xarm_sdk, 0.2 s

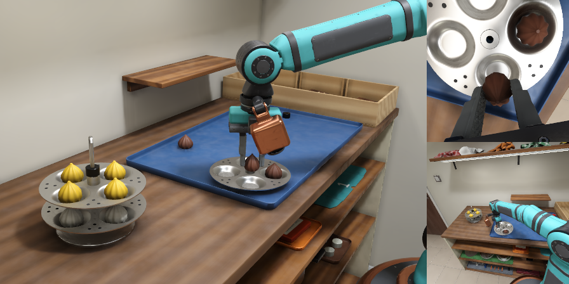R 418 446 73, -1 0 -100, -72 -69 0, 32. Camera -189 1239 492, 63 -69 -35, -73 -69 3
arm.set_servo_cartesian([417.9, 446.1, 73.4, 179.8, 0.2, -46.3])
arm.set_gripper_position(245)

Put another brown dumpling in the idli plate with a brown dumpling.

arm.set_servo_cartesian([418.2, 446.1, 52.1, 179.8, 0.3, -46.3])
arm.set_gripper_position(237)
